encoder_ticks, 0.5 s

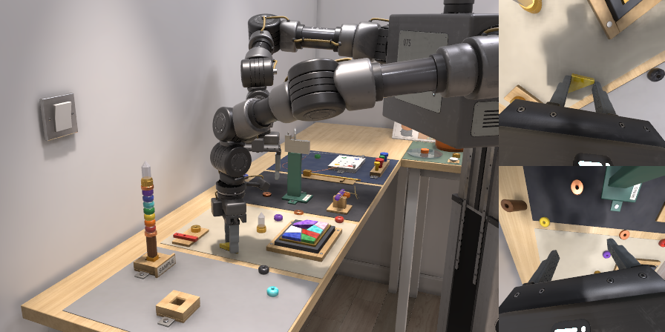R joints 97 33 -116 115 -68 -3 96, 461 -240 103, 0 0 -100, -95 30 0, 90. L joints 85 -9 -119 55 -63 11 -19, 580 10 20, 1 0 -100, -6 100 0, 42. Torso joints 817. Base. Camera 732 1073 542, -17 -94 -29, -98 18 -1
3157,2429,727,3353,1279,2012,3145,90,3012,1949,689,2670,1331,2176,1829,42,817,0,0,2048

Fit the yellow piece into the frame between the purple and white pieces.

3157,2429,727,3353,1279,2012,3145,90,3086,1979,708,2800,1315,2180,1753,37,817,0,0,2048
